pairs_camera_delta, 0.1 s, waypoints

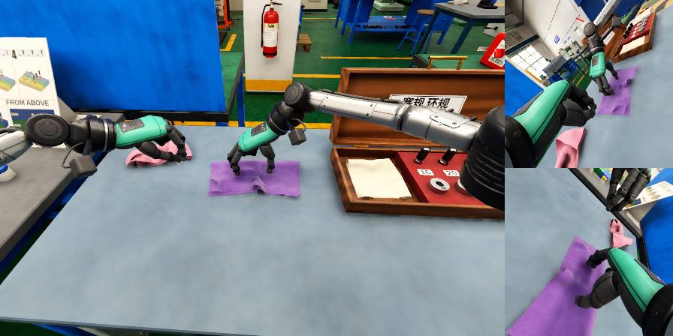R 2 3 594, 1 72 70, -100 -1 2, 70, tips 15 4 124, 24 89 125, 7 90 125, -10 40 66, -22 39 60. L -169 -26 506, 34 48 81, -73 67 -9, 0, tips 16 -44 123, 24 -53 125, 5 -51 125, -10 -41 60, -21 -40 55. Base. Head 4 36. Camera 443, -1 -72 -70

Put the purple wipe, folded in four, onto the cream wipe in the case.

R: position x=+0 y=+1 z=+1 thumb thumb_x=+0 thumb_y=+0 thumb_z=+0 index index_x=+0 index_y=+0 index_z=+0 middle middle_x=+0 middle_y=+0 middle_z=+0 ring ring_x=+0 ring_y=+0 ring_z=+0 little little_x=+1 little_y=+0 little_z=-1 | L: position x=-1 y=+1 z=+0 rotation rx=+0.1 ry=+0.4 rz=+0.2 thumb thumb_x=+0 thumb_y=-2 thumb_z=-1 index index_x=+0 index_y=+1 index_z=-1 middle middle_x=+1 middle_y=+1 middle_z=-1 ring ring_x=+0 ring_y=+0 ring_z=+0 little little_x=+0 little_y=+0 little_z=+0 | base forward=+0 left=+0 turn_left=+0.0 | head pan=-0.3 tilt=-0.3
